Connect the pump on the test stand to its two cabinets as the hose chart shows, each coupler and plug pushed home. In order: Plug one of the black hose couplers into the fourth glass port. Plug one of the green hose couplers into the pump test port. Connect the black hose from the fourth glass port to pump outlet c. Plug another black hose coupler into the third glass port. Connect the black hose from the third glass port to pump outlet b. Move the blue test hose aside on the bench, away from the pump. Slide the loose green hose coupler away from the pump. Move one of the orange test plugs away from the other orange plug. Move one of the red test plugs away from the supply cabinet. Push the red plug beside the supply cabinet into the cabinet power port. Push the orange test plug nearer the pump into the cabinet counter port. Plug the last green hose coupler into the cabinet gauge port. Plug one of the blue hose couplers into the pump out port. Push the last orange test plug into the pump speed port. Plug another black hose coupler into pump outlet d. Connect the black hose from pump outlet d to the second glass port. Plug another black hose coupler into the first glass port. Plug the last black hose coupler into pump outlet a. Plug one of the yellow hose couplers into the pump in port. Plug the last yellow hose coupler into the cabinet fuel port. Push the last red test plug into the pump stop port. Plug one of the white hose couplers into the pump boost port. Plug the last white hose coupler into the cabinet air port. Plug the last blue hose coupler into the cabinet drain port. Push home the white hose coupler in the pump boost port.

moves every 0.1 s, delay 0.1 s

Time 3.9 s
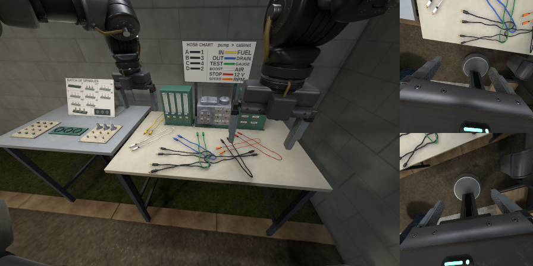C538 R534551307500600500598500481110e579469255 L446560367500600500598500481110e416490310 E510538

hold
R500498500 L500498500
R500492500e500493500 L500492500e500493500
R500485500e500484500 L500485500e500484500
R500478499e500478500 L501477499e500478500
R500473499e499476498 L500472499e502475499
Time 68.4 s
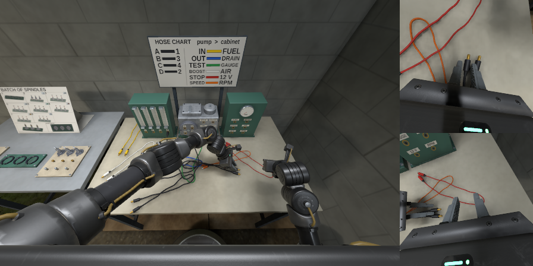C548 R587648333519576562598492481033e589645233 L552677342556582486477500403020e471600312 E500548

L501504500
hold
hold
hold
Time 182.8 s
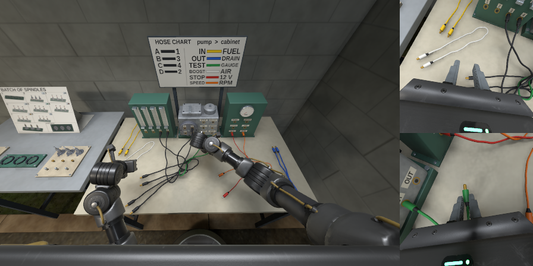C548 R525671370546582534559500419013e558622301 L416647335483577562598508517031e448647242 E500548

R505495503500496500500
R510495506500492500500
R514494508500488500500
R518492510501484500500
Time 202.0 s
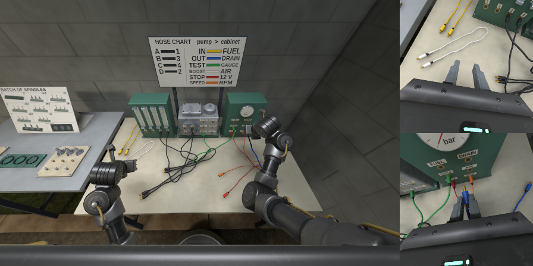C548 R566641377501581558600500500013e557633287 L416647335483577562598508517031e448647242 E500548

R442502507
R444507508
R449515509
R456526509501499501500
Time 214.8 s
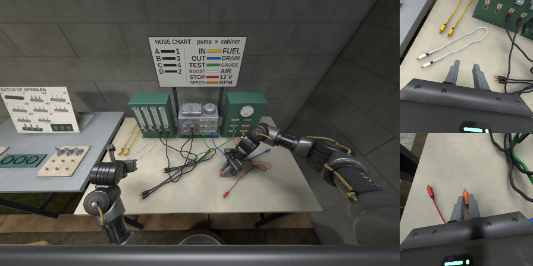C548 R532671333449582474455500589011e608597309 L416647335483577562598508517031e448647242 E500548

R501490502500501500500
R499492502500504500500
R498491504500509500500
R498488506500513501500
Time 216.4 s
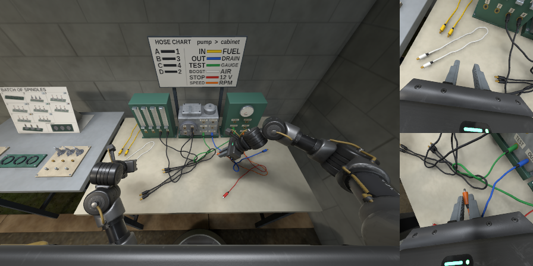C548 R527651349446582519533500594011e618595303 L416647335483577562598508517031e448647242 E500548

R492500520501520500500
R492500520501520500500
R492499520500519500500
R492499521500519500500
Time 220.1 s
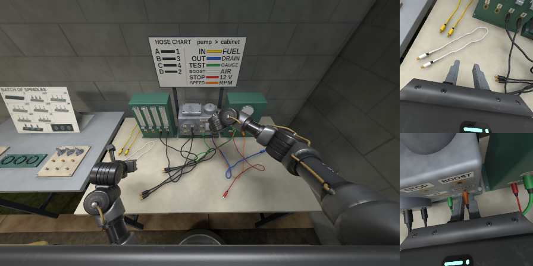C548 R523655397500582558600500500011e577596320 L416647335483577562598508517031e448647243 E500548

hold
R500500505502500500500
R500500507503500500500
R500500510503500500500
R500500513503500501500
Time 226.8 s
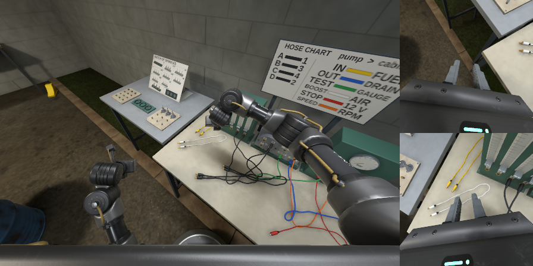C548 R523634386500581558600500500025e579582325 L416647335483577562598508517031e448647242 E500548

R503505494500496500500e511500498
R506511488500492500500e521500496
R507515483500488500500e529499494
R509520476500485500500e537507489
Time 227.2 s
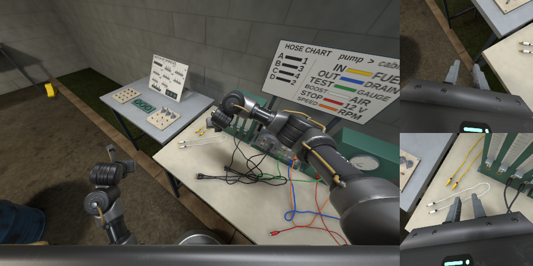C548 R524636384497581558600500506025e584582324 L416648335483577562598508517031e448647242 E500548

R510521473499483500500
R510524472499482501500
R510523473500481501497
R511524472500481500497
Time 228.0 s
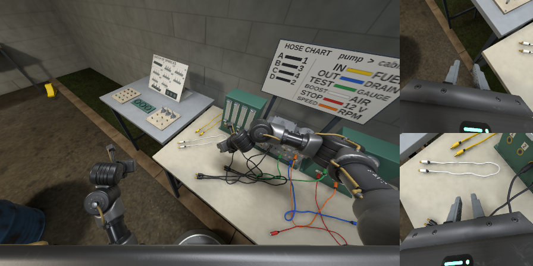C548 R531654362471582550586499551022e612592309 L416647335483577562598508517031e448647242 E500548

R511523472500482501500
R510520474500484500500
R508518477500486500500
R506513484500490500500
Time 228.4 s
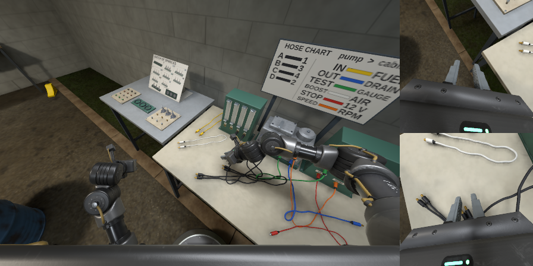C548 R535663351459582541571500571022e622595300 L416647335483577562598508517031e448647242 E500548

R504509490500493500500
R502504496
hold
hold
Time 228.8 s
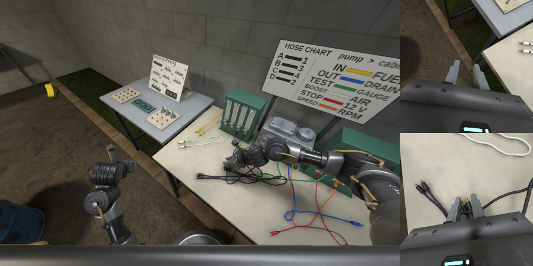C548 R537667346455582536563499578022e625596296 L416647335483577562598508517031e448647242 E500548

R500500499
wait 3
R499502501500497500497
R497505502500495500493
R495509503500492500500
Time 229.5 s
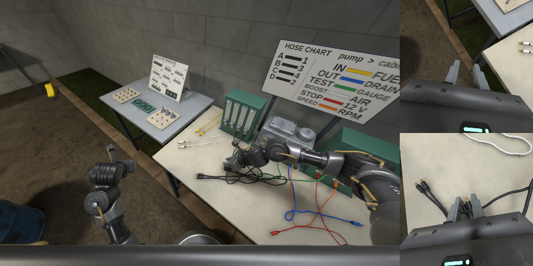C548 R537667346455582536562500579022e625596296 L416647335483577562598508517031e448647242 E500548

R494513503499490500500
R495516503500491500500
R496516502500494500500
R498515501500497500500
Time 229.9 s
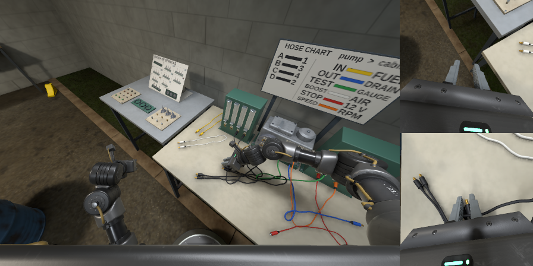C548 R535672347451582530552500586015e622598298 L416647335483577562598508517031e448647242 E500548

R499513501
R499510500
R499506499
hold
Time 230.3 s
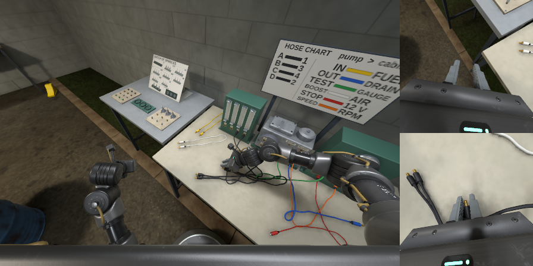C548 R534678348450582528549500587015e620600298 L416647335483577562598508517031e448647242 E500548

R501501500
hold
R500500500500500500485
hold
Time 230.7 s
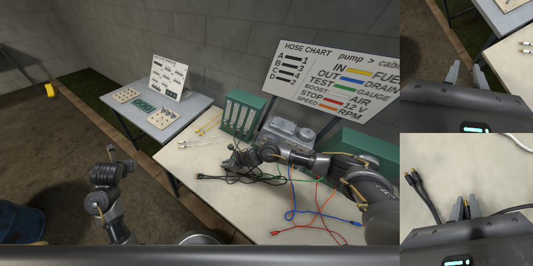C548 R535679348450582528549500587015e620601297 L416647335483577562598508517031e448647242 E500548

hold
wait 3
R498499501
R496499503
R492499506
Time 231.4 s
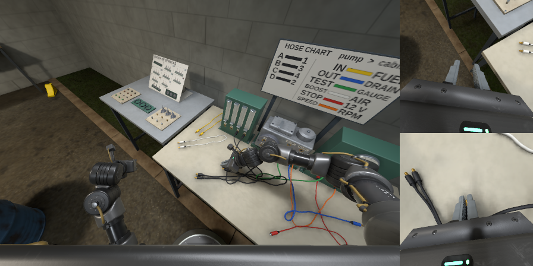C548 R534678348450582528549500587006e620601298 L416647335483577562598508517031e448647242 E500548

R489499507
R486499509500501500500
R485499510500502500500
R485499512500503500500
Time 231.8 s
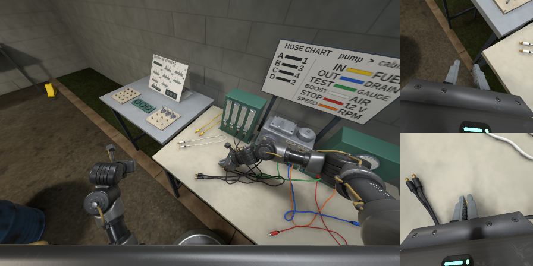C548 R530678351450582528550500587006e616601300 L416647335483577562598508517031e448647242 E500548

R484500513500505500500
R484500514500507500500e483502509
R484500514500508500500e483502509
R484499514501507500500
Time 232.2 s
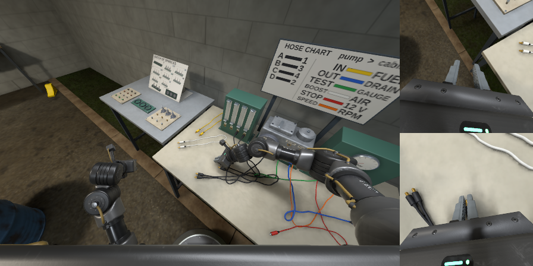C548 R524678356452582531555500583006e609603304 L416647335483577562598508517031e448647242 E500548

R486500512501507500500
R489500510500505500500
R492500506500504500500
R496500504
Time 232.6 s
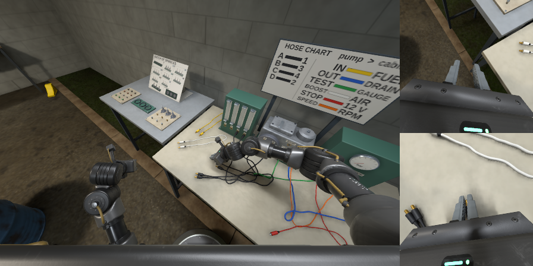C548 R519678360455582536562500578006e603604306 L416647335483577562598508517031e448647242 E500548

R498500501500501500520
hold
hold
hold
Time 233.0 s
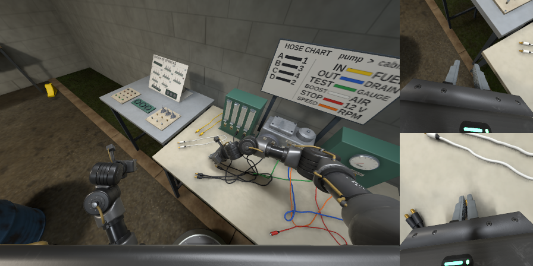C548 R518678362456582537564500577007e602604307 L416647335483577562598508517031e448647242 E500548

hold
hold
R501500499
R504500497
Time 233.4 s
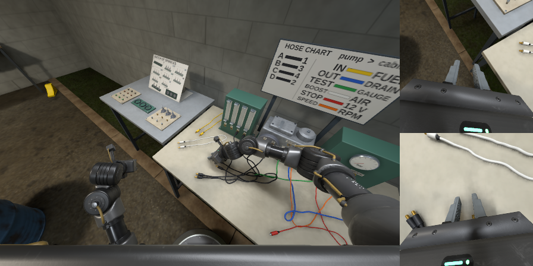C548 R518678362456582537564500577026e602604307 L416647335483577562598508517031e448647242 E500548

R507500494
R511500491
R514500489
R513500490
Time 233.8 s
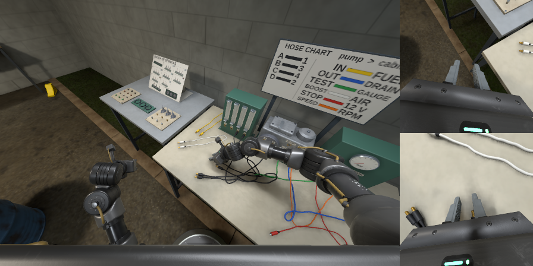C548 R520678359456582537564500577026e605604305 L416647335483577562598508517031e448647242 E500548

R509501492
R505501495
hold
hold
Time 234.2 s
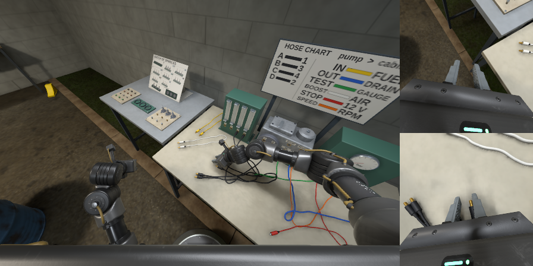C548 R524679356456582537564500577026e609605303 L416647335483577562598508517031e448647242 E500548

hold
hold
R502500502500498500500
R505499503500497500497
R509499501500496500500
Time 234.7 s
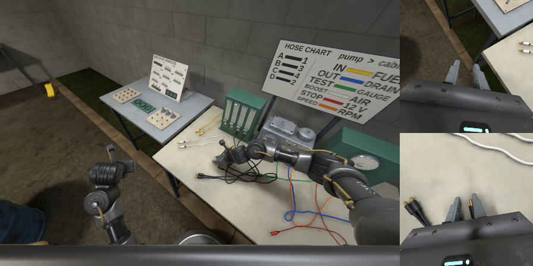C548 R525679356456582536563500577026e609604303 L416647335483577562598508517031e448647242 E500548

R512500498500497500500
R513500494
R513500492
R510500492
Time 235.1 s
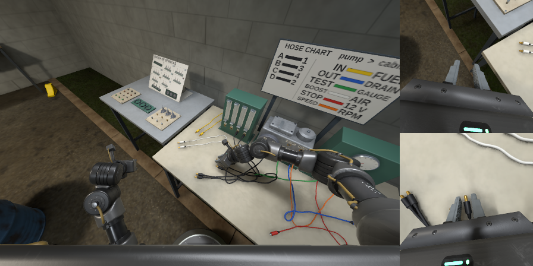C548 R529678356454582534560500580023e613603301 L416647335483577562598508517031e448647242 E500548

R507500495
R504500497
hold
hold
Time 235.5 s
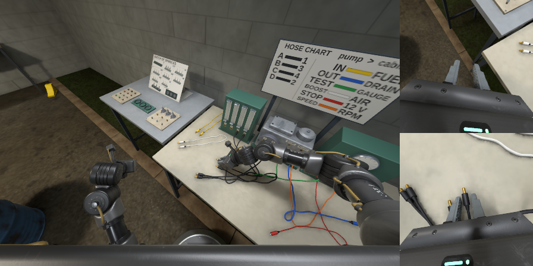C548 R532678353454582535560500580023e616603299 L416647335483577562598508517031e448647242 E500548

R500500500500499500477
hold
R500500500500500500500
hold
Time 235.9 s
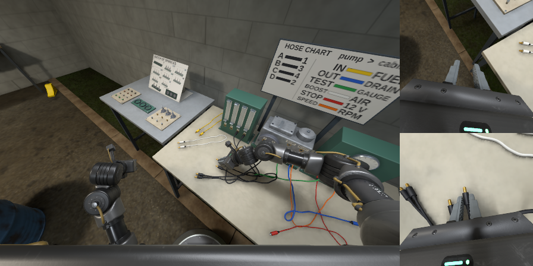C548 R532679353454582534560500580013e616603299 L416647335483577562598508517031e448647242 E500548

hold
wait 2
Re498511492
Re497521485
Re495525482
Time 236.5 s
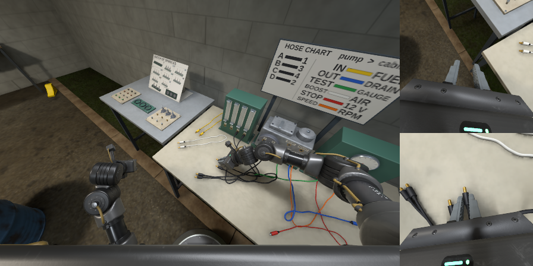C548 R532679353454582534560500580013e616604298 L416647335483577562598508517031e448647242 E500548

Re493524483
Re491524482
Re489524482
Re487524483
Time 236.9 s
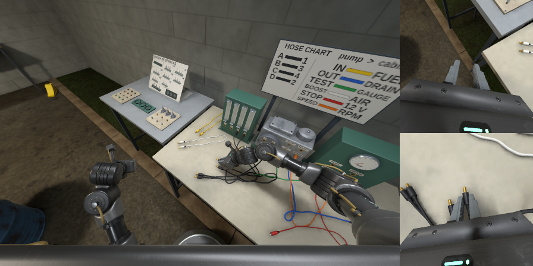C548 R532679353454582534560500580013e613614291 L416647335483577562598508517031e448647242 E500548

Re485523483
Re483523484
R500499500e483520485
R501495500e489512491
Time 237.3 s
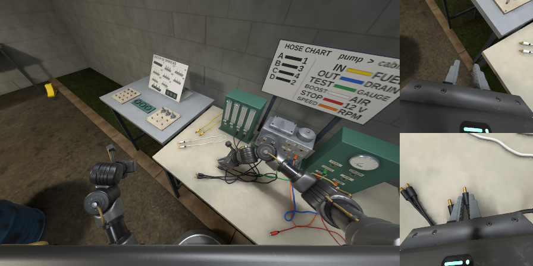C548 R532679353454582534560500580013e607623284 L416647335483577562598508517031e448647242 E500548

R501490499
R502483498
R503479498
R504480498
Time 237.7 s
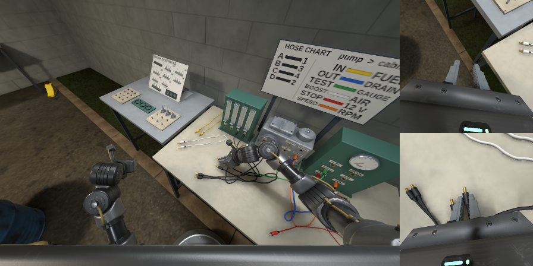C548 R533674353454582535560500580013e605626282 L416648335483577562598508517031e448647242 E500548

R503485498
R502488501501501500500
R502488504502504501500
R504483507504508502500
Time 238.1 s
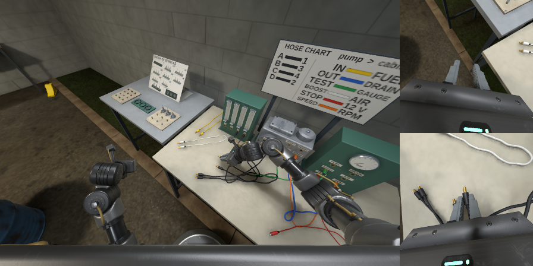C548 R534668353454582536561499579013e607623284 L416648335483577562598508517031e448647242 E500548

R507478510506511503500
R509474513508514503500
R512474515508516503500
R514477515508518503500
